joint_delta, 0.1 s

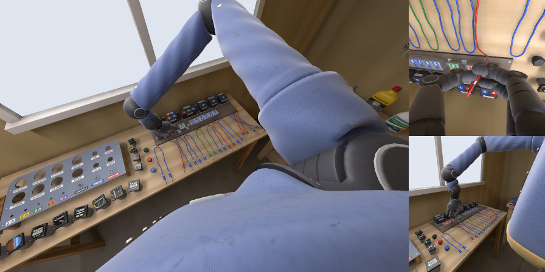R joints 97 9 -124 115 -73 -23 104, 658 -17 140, 34 -18 -93, 0 98 -19, 0, tips 0 -12 158, 15 0 158, -15 14 161. Torso joints 902. Base. Head -24 57. Camera 122 -33 854, 50 -22 -84, -40 -92 0

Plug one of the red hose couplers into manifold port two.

R508428456436448474624500t500507496i500498499m500491495 T501 B500500500 E501500
